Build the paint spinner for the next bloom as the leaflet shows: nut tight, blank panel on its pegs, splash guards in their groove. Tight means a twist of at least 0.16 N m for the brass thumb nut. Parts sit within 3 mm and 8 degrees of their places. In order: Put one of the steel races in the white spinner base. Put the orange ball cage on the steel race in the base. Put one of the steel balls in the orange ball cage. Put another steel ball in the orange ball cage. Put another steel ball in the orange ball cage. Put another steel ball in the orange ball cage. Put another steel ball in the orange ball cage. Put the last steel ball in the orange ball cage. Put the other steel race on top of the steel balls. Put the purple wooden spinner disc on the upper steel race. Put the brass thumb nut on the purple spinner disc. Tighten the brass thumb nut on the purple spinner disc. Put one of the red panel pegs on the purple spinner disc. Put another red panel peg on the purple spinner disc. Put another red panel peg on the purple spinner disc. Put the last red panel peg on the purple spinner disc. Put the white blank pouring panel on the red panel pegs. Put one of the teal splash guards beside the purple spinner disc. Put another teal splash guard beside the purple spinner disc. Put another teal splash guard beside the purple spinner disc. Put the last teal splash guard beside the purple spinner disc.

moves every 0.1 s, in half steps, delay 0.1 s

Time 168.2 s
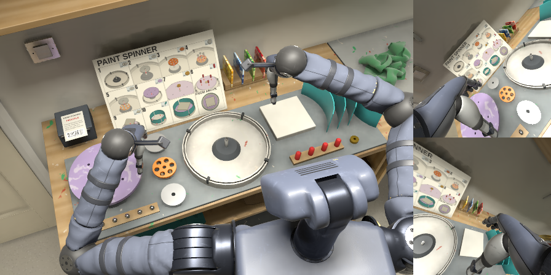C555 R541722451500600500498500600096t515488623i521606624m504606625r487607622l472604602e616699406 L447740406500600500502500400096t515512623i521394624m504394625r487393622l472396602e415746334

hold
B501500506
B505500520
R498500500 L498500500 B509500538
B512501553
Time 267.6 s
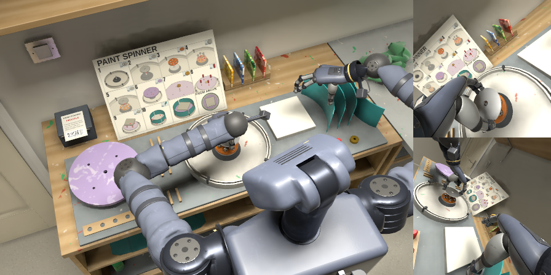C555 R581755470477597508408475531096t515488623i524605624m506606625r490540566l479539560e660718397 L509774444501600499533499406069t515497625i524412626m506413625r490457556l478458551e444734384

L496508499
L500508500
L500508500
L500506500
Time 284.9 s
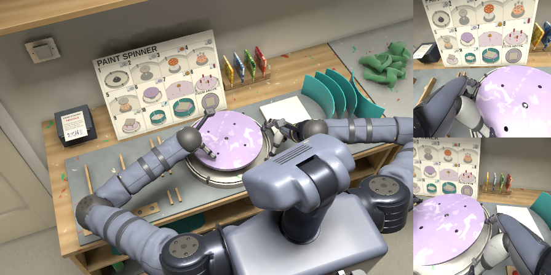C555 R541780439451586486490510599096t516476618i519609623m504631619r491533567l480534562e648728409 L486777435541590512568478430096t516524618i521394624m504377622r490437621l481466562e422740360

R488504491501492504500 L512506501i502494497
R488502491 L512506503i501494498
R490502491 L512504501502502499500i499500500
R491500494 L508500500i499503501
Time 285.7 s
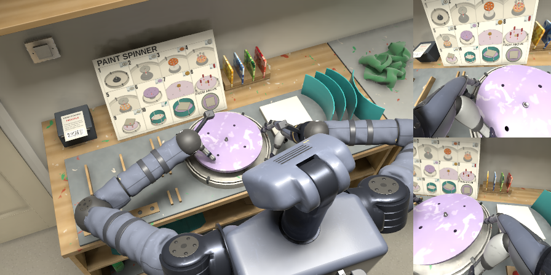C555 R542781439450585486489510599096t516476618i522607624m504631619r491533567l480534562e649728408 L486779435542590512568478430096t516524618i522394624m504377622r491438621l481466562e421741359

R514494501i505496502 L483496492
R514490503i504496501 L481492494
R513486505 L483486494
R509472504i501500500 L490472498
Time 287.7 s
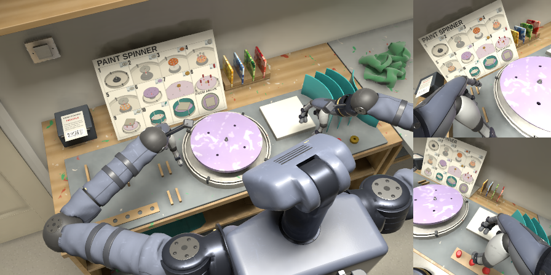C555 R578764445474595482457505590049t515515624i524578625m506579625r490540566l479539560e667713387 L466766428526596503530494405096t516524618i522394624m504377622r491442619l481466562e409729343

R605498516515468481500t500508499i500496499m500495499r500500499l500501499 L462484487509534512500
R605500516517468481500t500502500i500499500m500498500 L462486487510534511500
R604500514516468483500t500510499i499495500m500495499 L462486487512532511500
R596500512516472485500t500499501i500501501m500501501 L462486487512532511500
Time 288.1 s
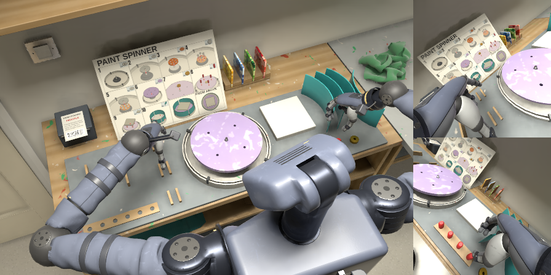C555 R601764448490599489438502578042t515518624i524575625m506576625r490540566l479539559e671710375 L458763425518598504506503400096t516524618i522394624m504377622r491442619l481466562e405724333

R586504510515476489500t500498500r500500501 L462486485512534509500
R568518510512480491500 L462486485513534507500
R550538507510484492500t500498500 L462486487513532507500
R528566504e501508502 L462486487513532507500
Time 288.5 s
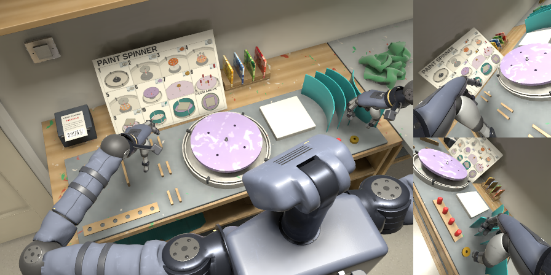C555 R619768451499600499425500566044t515517624i524576626m506576626r490540566l479540559e673708367 L449759422513599510478513403096t516524618i522394624m504377622r491442619l481466562e403721321

R512584503502496499500l500499501 L460486487513532507500
R502580500 L464488488513530505500
R500566498 L466488488514526503500
R500546498 L472490489512522503500
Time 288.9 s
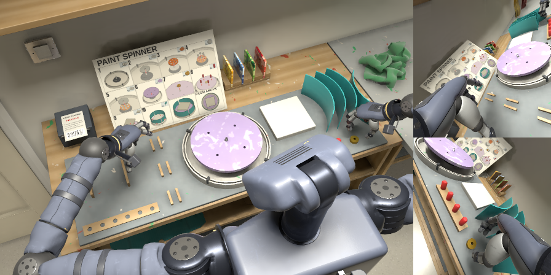C555 R621782451500600500424500565044t515517624i524576626m506576626r490540567l478539560e673710369 L442757420512598516459520411096t516524618i522394624m504377622r491442619l481466562e403719316

R500528500 L478492491508518502500
R500514500 L485496494504512501500
L492498498504508501500
R500502500 L496498499
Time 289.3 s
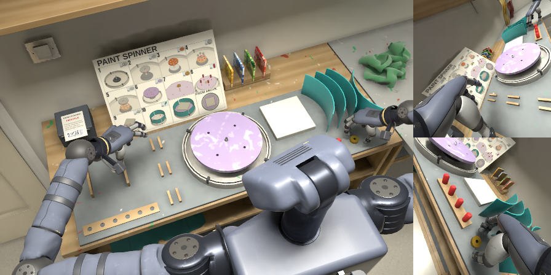C555 R621788451500600500424500565044t515517624i524576626m506576626r490540567l478539560e672710371 L437755419513597520449524417096t516524618i522394624m504377622r491442619l481466562e403718312

hold
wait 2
Li499500500m500501501
Lt500497501i498500500m500521504r499504497
Lt500493503i496500500m500557494r498516484l500499500
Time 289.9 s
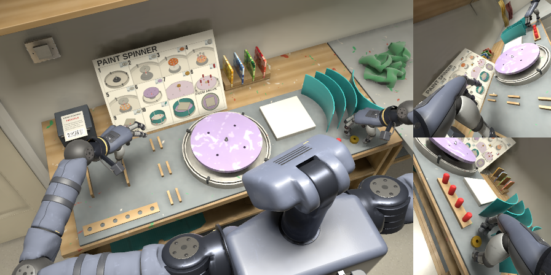C555 R621788451500600500424500565044t515517624i524576626m506576626r490540567l478539560e672710371 L437755419513597521448525418096t516524618i521394624m504378622r491442619l481466562e403718312

Lt500490505i495501500m501571469r498519466l499497499
Lt500491504i496501500m502555454r498512458l499497500
Lm502525463r500502465l499497500
Lm501506483r502498482l499498499
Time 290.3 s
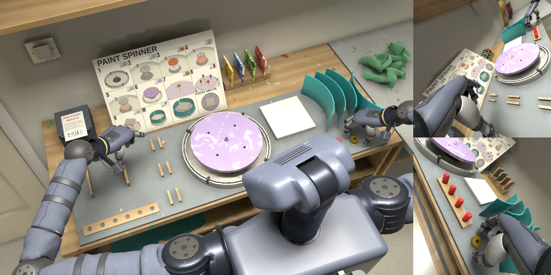C555 R621788451500600500424500565044t515517624i524576626m506576626r490540567l478539560e672710371 L437755419513597521448525418074t516513623i516395624m505455583r489461575l480463562e403718312

Lm501502493r501499492l499498498
Lm500501494
R500492500 Lr500500498
R500478500
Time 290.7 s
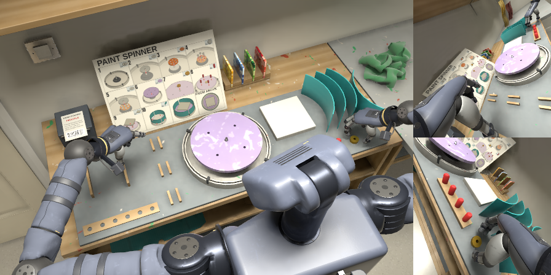C555 R621788451500600500424500565044t515517624i524576626m506576626r490540567l478539560e672710371 L437755419513597521448525418072t515513623i516395624m506457575r490460567l479461560e403718312

R500452500
R500424500
R499412498500502500500
R500414498500506500500
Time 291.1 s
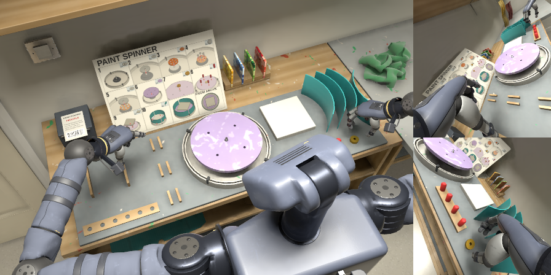C555 R621773451500600500424500565044t515517624i524576626m506576626r490540567l478539560e673709367 L437755419513597521448525418072t515513623i516395624m506457574r490460567l479461560e403718312

R500434500500514500500
R500462502498526500500e503502486
R498484501498534500500 Le500494500
R500496500500536500500e502500490
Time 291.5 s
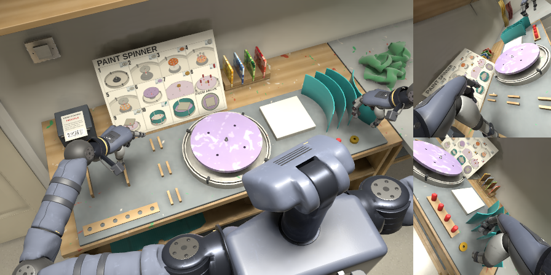C555 R621764451500600500434500575044t515517624i524576626m506576626r490540567l478539560e674708365 L437755418513597521448525418072t515513623i516395624m506457574r490460567l479461560e403719312

R500498500500538500500 L500500500
R500500500500538500500
R500500500500538500500
R498500500500538500500
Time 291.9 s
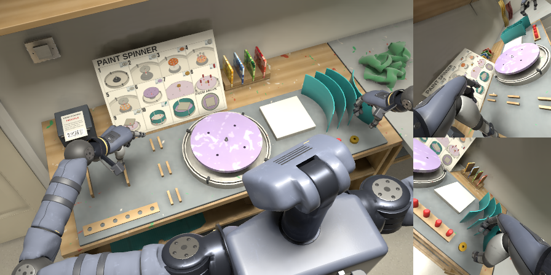C555 R621764451500600500460500592044t515517624i524576626m506576626r490540567l478539560e674708363 L437755419513597521448525418072t515513623i516395624m506457574r490460567l479461560e403718312

R498500501500538500500
R498500501500538500500
R500500500500538500500
R500500500500538500500
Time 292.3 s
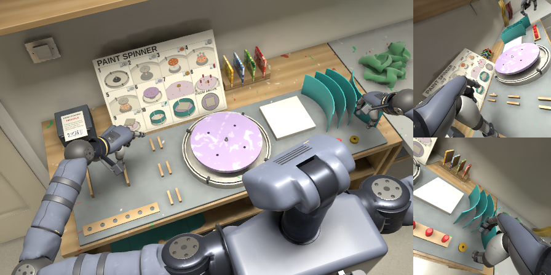C555 R621764452500600500487500599044t515517624i524576626m506576626r490540567l478539560e674708364 L437755419513597521448525418072t515513623i516395624m506457574r490460567l479461560e403718312

R500500500500540500500
R498500500500538500500
R498500501500538500500
R498500501500538500500
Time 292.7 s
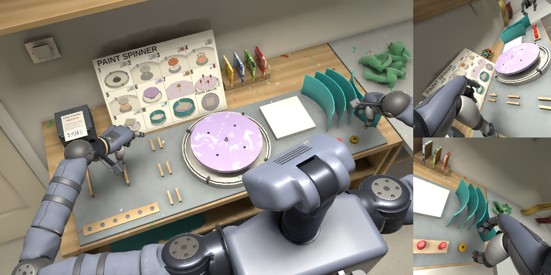C555 R620764452500600500516500599044t515517624i524576626m506576626r490540567l478539560e673709369 L437755419513597521448525418072t515513623i516395624m506457574r490460567l479461560e403718312

R500500500500538500500
R500500500500538500500
R500510500500534500500
R498528500498528500500
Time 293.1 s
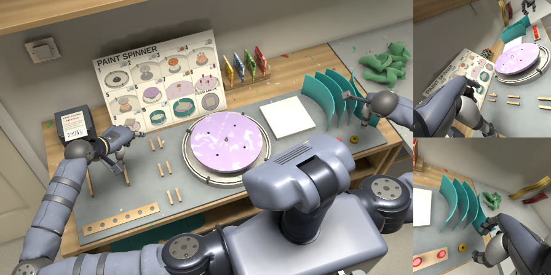C555 R620764452499600501542500591044t515517624i524576626m506576626r490540567l478539560e671710375 L437755419513597521448525418072t515513623i516395624m506457574r490460567l479461560e403718312

R500552500499520498500
R500576500500510498500
R500584500500504500500
R500576500
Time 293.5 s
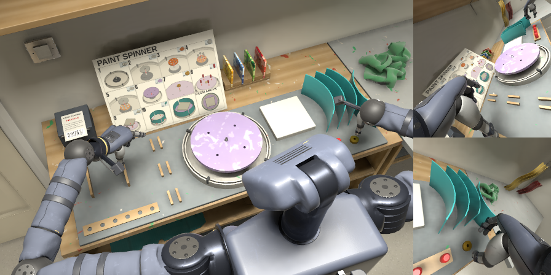C555 R620777452500600500551500586044t515517624i524576626m506576626r490540567l478539560e670712379 L437755419513597521448525418072t515513623i516395624m506457574r490460567l479461560e403718312

R500556500
R500536500
R500520498
R500508498
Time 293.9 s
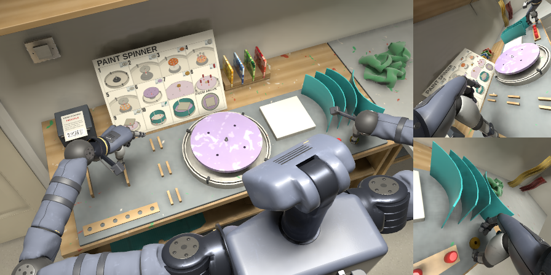C555 R620787452500600500551500586044t515517624i524576626m506576626r490540567l478539560e669714382 L437755419513597521448525418072t515513623i516395624m506457574r490460567l479461560e403718312

R500502500
hold
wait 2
R500512500t500505500i500494500m500494500
R500522500
